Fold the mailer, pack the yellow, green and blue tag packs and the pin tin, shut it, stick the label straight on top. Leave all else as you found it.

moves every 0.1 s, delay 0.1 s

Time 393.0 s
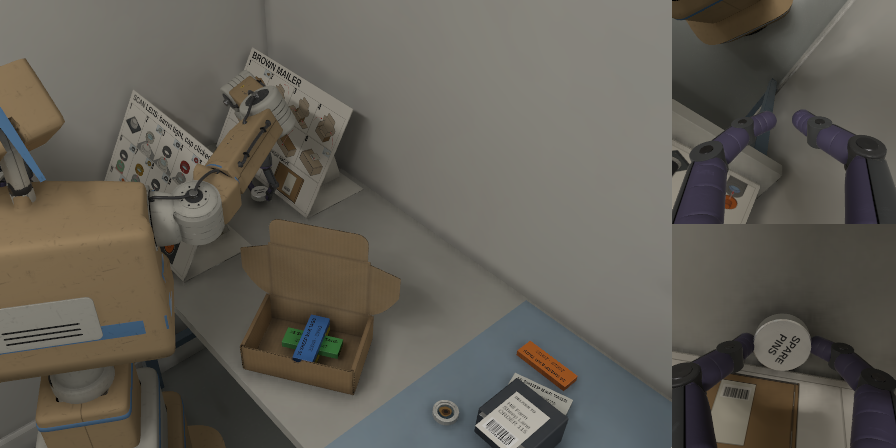C541 R450789617500600500423500564042t500469646i500528646e464703567 L321767570500600500401500515012t500515646i500486647e281679536

R507459496500487500500
R509458495500484500500e497475494
R509459495500484500500e495475494
R506467496500487500500
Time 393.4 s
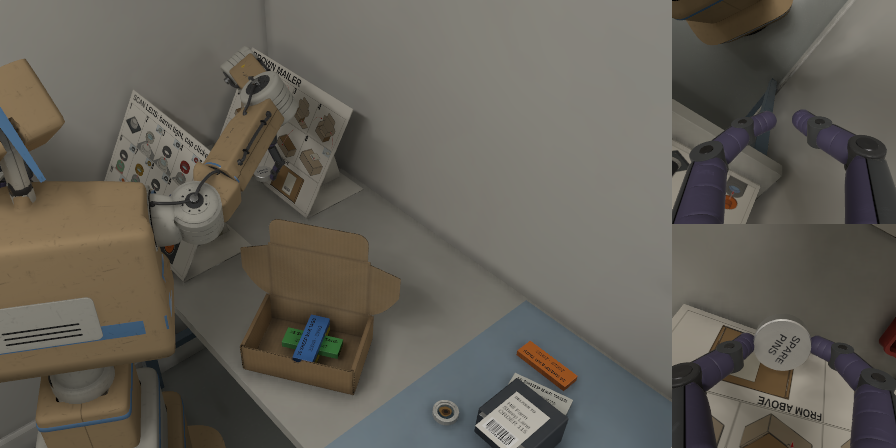C541 R454773616500600501412499548042t500469646i500527646e465693564 L321767569500600500401500515012t500515646i500486647e281679536

R504478497500491499500
R502489498
R500496497
R499498497499500500500
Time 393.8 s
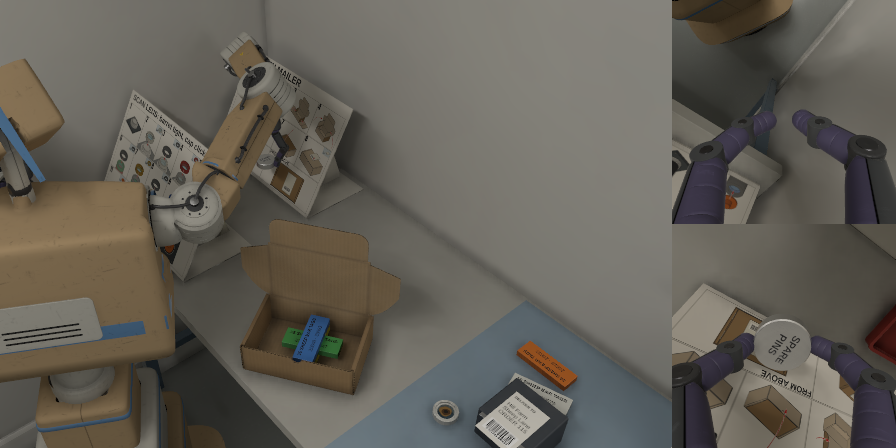C541 R456765616500600501408500538042t500469646i500527646e465687562 L321767570500600500401500515012t500515646i500486647e281679536

hold
hold
hold
B497497497
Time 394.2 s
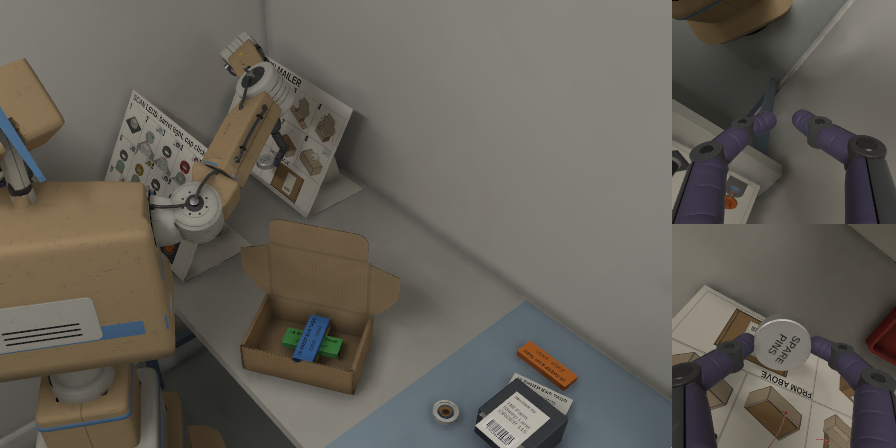C541 R456765615500600500407500538042t500469646i500527646e464687562 L321767570500600500401500515012t500515646i500486647e281679536

B491493492
B484488486
R501498497 B478482480
B472477474
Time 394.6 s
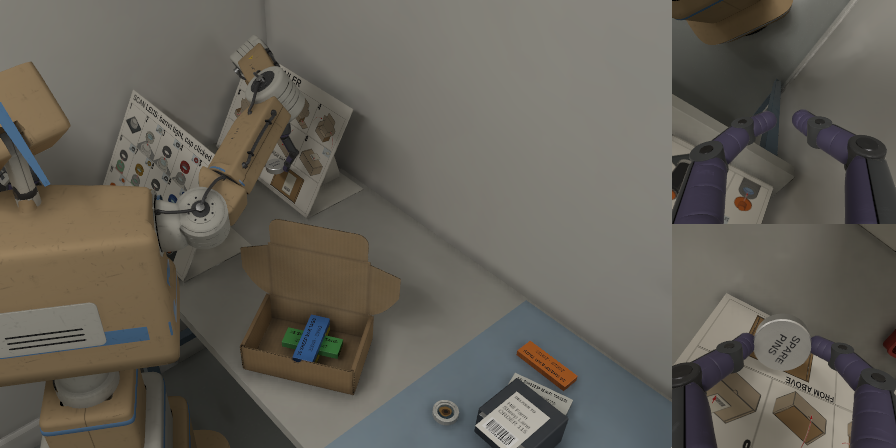C541 R464765609500600500409500541042t500469646i500528646e470687557 L328768567500600500402500518012t500515646i500486647e286679535

B467474470
B462470466
B458467461
B454464458
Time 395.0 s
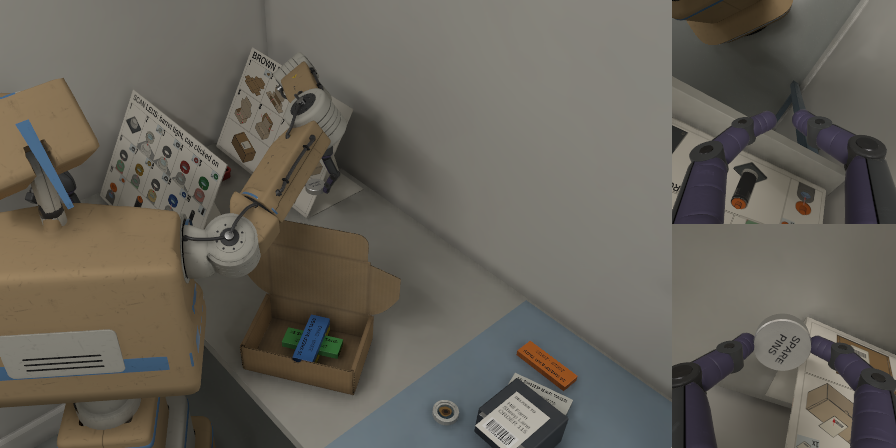C541 R491765586500600500413500549042t500469646i500528646e490687536 L351767557500600500404500528012t500515646i500486647e305679530

B451462456
B449461454
B449461454
B450461455
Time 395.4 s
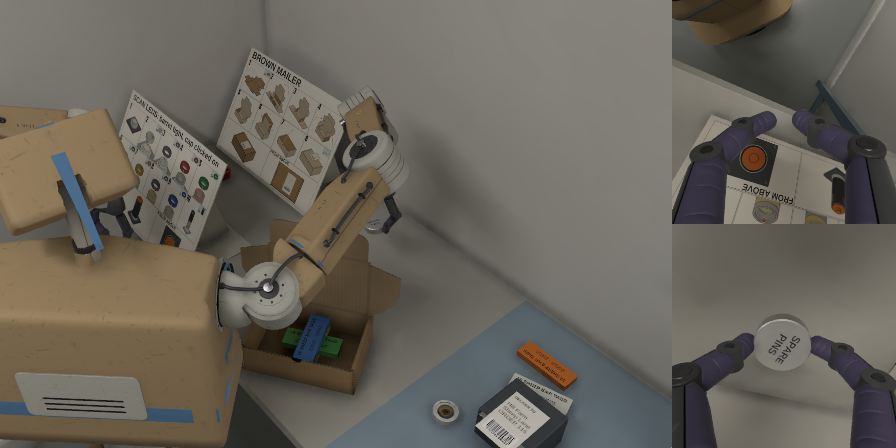C541 R524765550500600500421500561042t500469646i500527646e516687501 L382767540499600500409499540012t500515646i500486647e331679520

B450462455
B452464457
B455465459
B460468464
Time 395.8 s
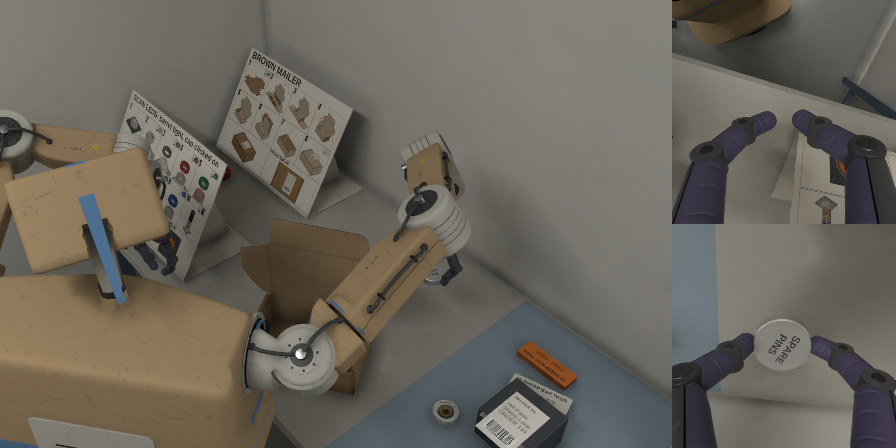C541 R551765510500600500429500571042t500469646i500527646e537687462 L409767519499600500415500552012t500515646i500486647e357679506

B464471467
B469476472
B475480477
B481484482
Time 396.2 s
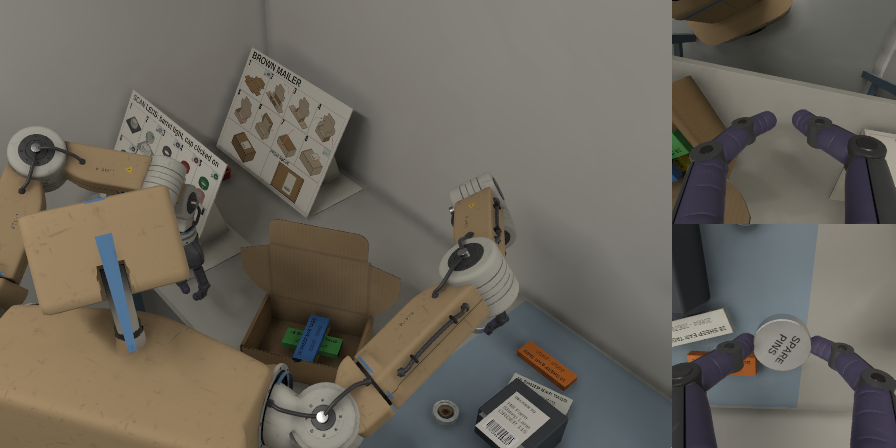C541 R568765480500600500437500577042t500469646i500527646e549687432 L427767503499600500420500560012t500515646i500486647e374679494

B487490488
B494495494
hold
hold
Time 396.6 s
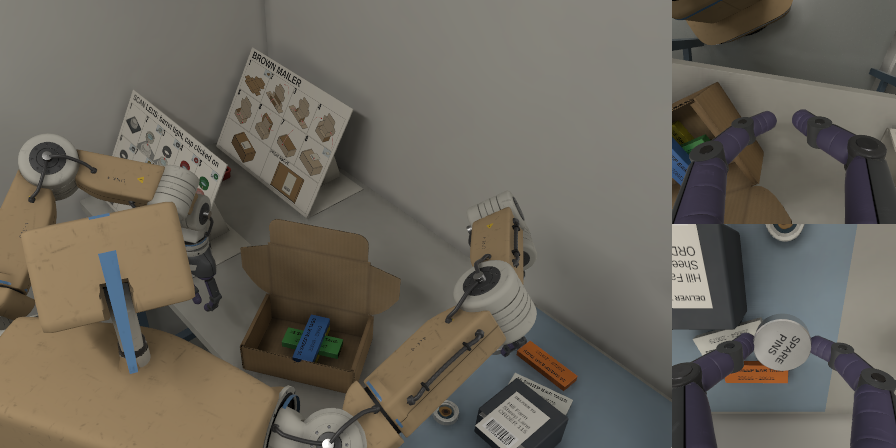C541 R572765469500600500439500579042t500469646i500527646e553687420 L433767497500600500422500563012t500515646i500486647e381679488

hold
hold
R489498496500498500500
R476499496500496500500e501494493
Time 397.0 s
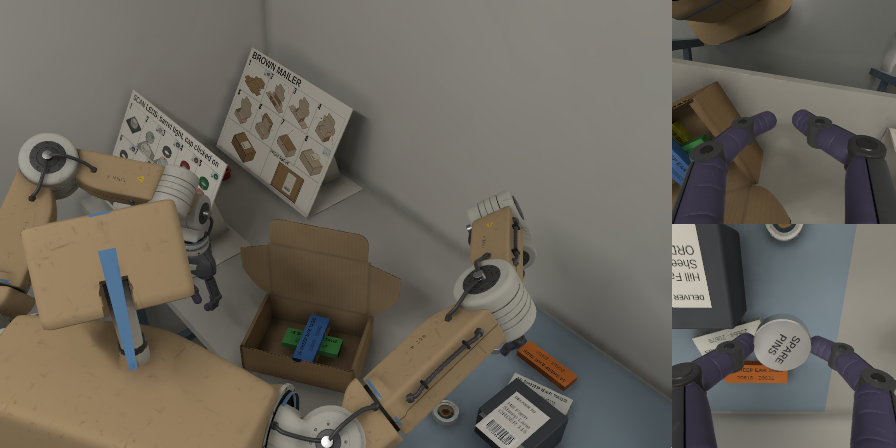C541 R572765470500600500439500579042t500469646i500527646e553687419 L433767497500600500422500563012t500515646i500486647e381679488

R461501494500493500500e503493490
R449501491500491500500e502494492
R443501491500490500500e498491496
R442502492500489501500e494491502
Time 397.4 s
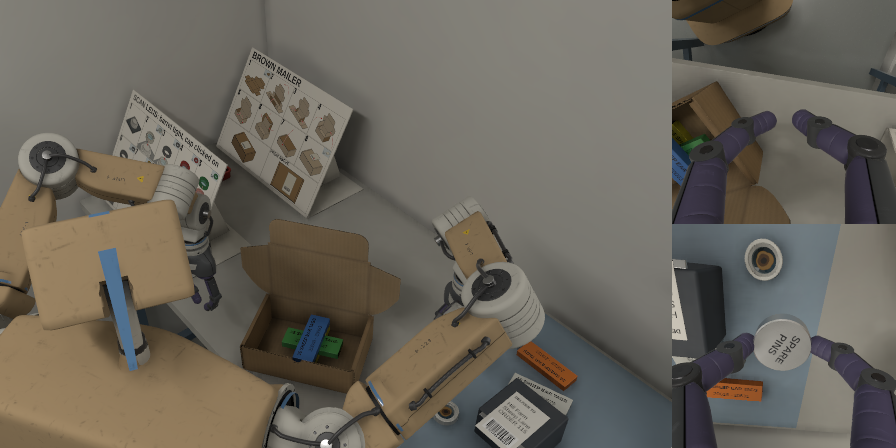C541 R554766467501600500430500572042t500469646i500527646e554684415 L432767497500600500422500562012t500515646i500486647e381679488

R442502496500489501500
R444502501500489501500
R446503507499489501500
R448503512499490501500
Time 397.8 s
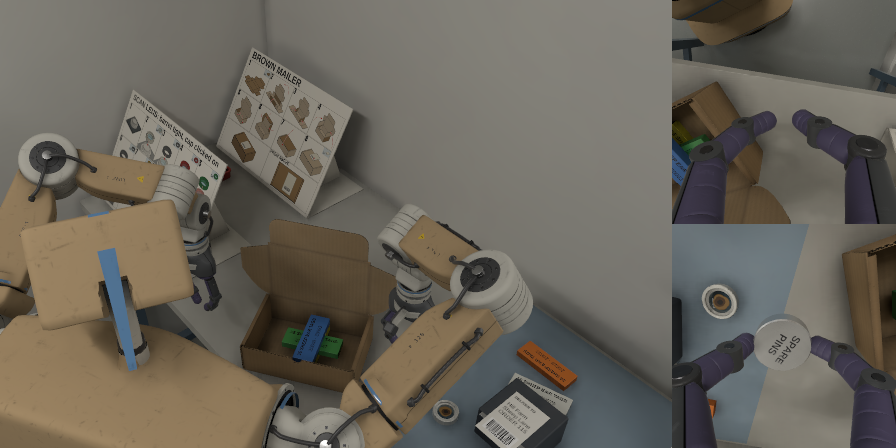C541 R530767467501600501419500559042t500469646i500527646e551681418 L432767497500600500422500563012t500515646i500486647e381679488

R450503518500490501500e470499531
R452504522500489501500e466500531
R453504525500489501500
R453504527501489501500
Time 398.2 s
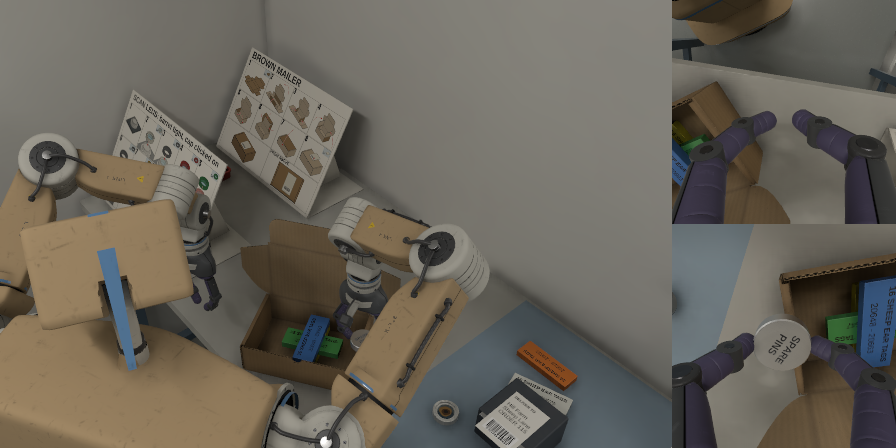C541 R509770476500600499411501545042t500469646i500527646e538681431 L432767497500600500422500563012t500515646i500486647e381679488

R455504527501490500500
R458504524501490500500 L499499499
R466503519501492500500
R477501513501495500500
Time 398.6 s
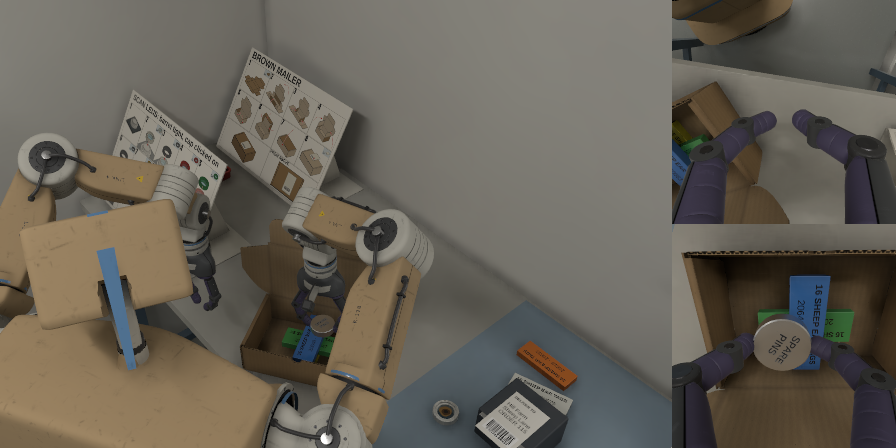C541 R490772487500600499405500531042t500469646i500527646e520684443 L432767497500600500422500562012t500515646i500486647e381679488

R489500506
R497499501501499501500
hold
hold
